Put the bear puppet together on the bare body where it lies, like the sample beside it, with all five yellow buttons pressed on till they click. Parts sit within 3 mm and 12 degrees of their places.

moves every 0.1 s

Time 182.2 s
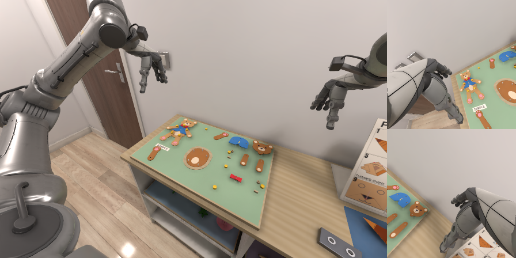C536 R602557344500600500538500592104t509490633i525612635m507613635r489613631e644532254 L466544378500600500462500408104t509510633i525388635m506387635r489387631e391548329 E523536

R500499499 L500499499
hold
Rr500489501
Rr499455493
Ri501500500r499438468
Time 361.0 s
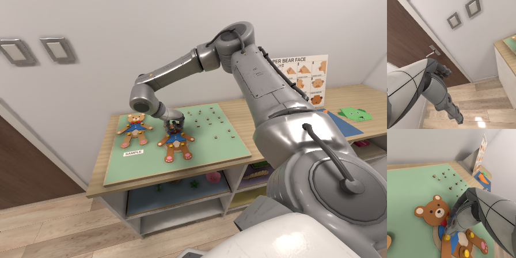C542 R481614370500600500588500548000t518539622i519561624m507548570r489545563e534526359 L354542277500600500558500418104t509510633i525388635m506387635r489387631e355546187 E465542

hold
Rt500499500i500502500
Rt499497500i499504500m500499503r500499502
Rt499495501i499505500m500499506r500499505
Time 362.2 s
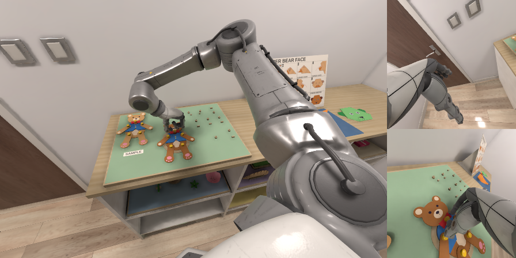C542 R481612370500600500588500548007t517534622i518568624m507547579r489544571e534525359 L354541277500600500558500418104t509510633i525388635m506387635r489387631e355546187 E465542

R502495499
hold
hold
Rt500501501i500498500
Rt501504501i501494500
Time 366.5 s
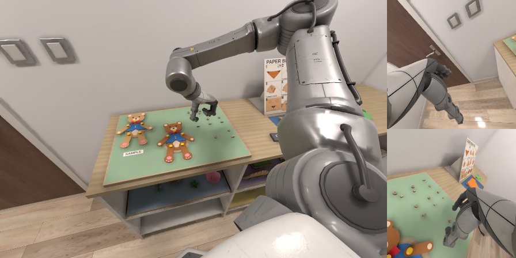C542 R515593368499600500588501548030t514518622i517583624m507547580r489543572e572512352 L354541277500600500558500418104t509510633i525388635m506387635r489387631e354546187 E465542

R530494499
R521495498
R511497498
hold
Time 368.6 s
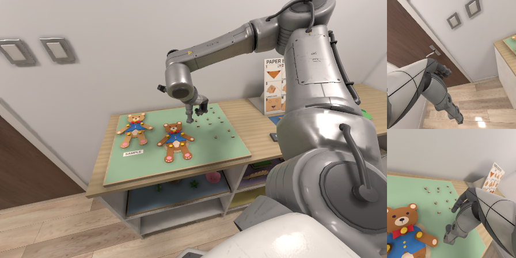C542 R504596371501600500557500582021t515523622i517575623m507547580r489543572e567512353 L354541277500600500558500418104t509510633i525388635m506387635r489387631e355546187 E465542

R437514509500457501500t501505500i501495500
R439514508500458501500t501505500i501495500
R444515507501462502500t501505500i500495500
R457519506501471502500t501505500i500495500
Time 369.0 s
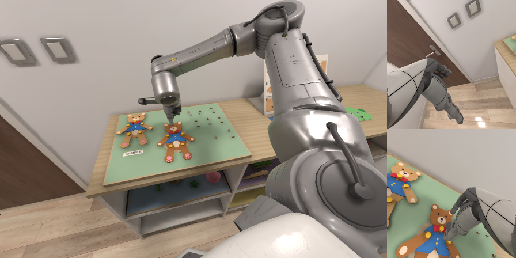C542 R476603375502600500495500600012t516529622i518568624m507547580r489543572e556516356 L354541277500600500558500418104t509510633i525388635m506387635r489387631e355546187 E465542

R470523504500481502500t501505500i500495500
R482520503500490502500t501505500i501495500
R490515502t501505500i501495500
R496508500501498501500t501505500i501495500
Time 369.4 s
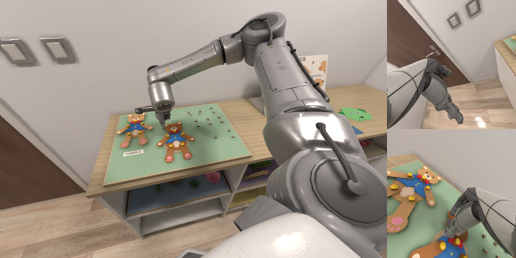C542 R466612376501600500476501597003t517536622i519562624m507547580r489543572e550521359 L354541277500600500558500418104t509510633i525388635m506387635r489387631e355545187 E465542

Rt501505500i500495500
R501503500500500501500t501505500i500495500
R501508500t501505500i500496500
R501512500t501505500
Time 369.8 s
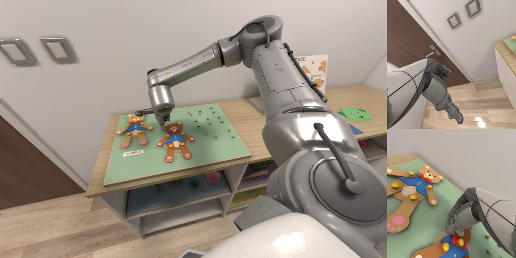C542 R466614376500600500476500597000t518542622i519557624m507547580r489543572e549523359 L354541277500600500558500418104t509510633i525388635m506387635r489387631e355546187 E465542

R501512500t500501500i500498499
R502510499t500506498i501493497m500500499r500500498e494504501
R503507499t500503499i501495498m500500497r500500497
R504503500t500503499m500500496r500500497
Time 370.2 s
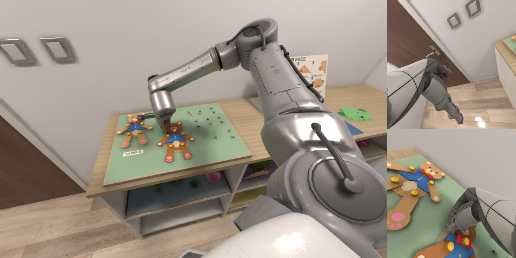C542 R466619376500600500476500597000t518543622i520556624m507547578r489543570e548524360 L354541277500600500558500418104t509510633i525388635m506387635r489387631e355545187 E465542

R504501501m500500497r500500497
Rm500500497r500501497
R502499500i500497498m500501498
hold
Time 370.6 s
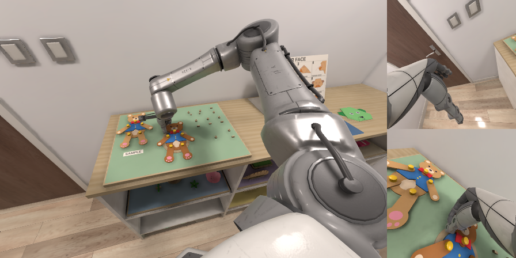C542 R467619377500600500476500597000t518543623i520555624m507547574r489544566e549524360 L354541277500600500558500418104t509510633i525388635m506387635r489387631e355545187 E465542

hold
Rr500500499
R501498499i501498498
R499495499t501502499
R498489499
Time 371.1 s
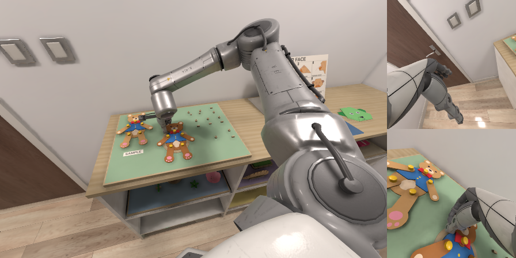C542 R467618377500600500476500597000t518543622i520556624m507548574r489544565e549524360 L354541277500600500558500418104t509510633i525388635m506387635r489387631e355545187 E465542

R499482499
R501476499t500500499i500499499
R503471499t498491501i498509501m500500502r500500502
R505469499500501500500t497480501i497522501r500499505
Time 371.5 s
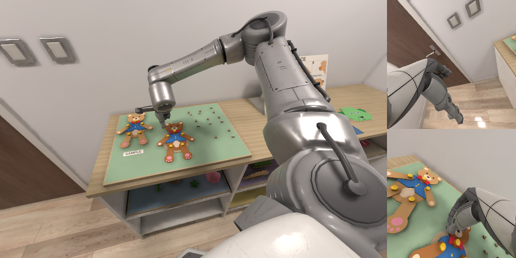C542 R467609376500600500476500597000t518541622i520558623m507548574r489544566e551519358 L354541277500600500558500418104t509510633i525388635m506387635r489387631e355545187 E465542

R512472498500505500500t496477500i496526500m500500502r500499506
R520477497500510500500m500500502
R530484496500515500500m500499504
R540489494500520500500i500502500
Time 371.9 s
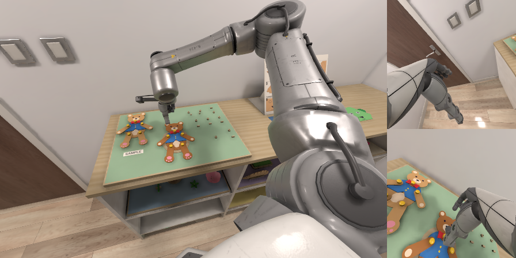C542 R474600375499600500489500599031t514519622i516584624m507547578r489543571e558514356 L354541277500600500558500418104t509510633i525388635m506387635r489387631e355545187 E465542

R551491492500526499500e522491493
R558490490499530499500i500499500e524492492
R561490489499533499500e528494491
R561490490500532499500
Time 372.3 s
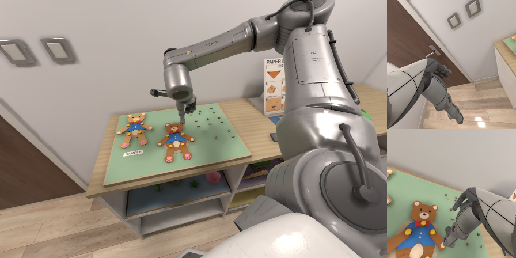C542 R496596372499600500529500596031t514518622i516583624m507547580r489543571e569511352 L354541277500600500558500418104t509510633i525388635m506387635r489387631e355546187 E465542

R558491490500530499500
R552492491499527499500
R543493493499523499500
R534495494500518499500
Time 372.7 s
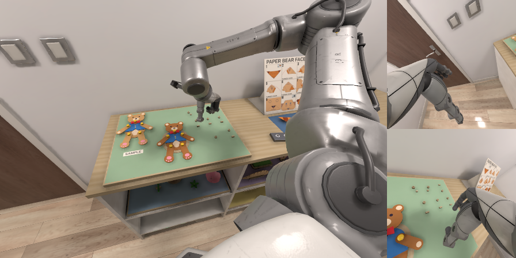C542 R518592369499600500563501578031t514518622i516583624m507547580r489543571e582512347 L354541277500600500558500418104t509510633i525388635m506387635r489387631e354546187 E465542

R524496496500513499500
R515498497500509499500
R507499499
hold
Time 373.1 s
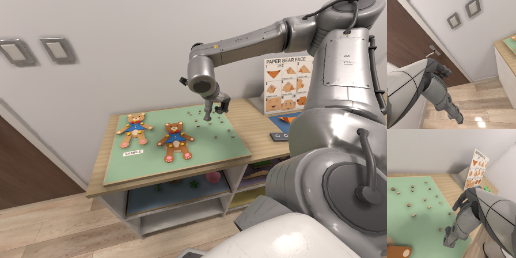C542 R525591368499600500573500568031t514518622i516583624m507547580r489543571e587512345 L354541277500600500558500418104t509510633i525388635m506387635r489387631e354546187 E465542

hold
hold
hold
hold
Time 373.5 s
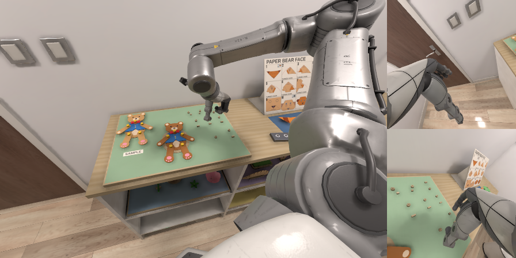C542 R525591368500600500573500568031t514518622i516583624m507547580r489543571e587512345 L354541277500600500558500418104t509510633i525388635m506387635r489387631e354546187 E465542

R500499499
hold
hold
hold
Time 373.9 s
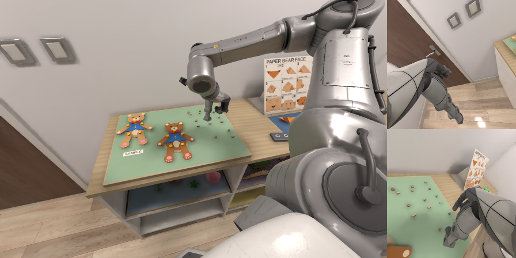C542 R524591368500600500573500568031t514518622i516583624m507547580r489543571e586512345 L354541277500600500558500418104t509510633i525388635m506387635r489387631e354546187 E465542

hold
hold
hold
hold
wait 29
done
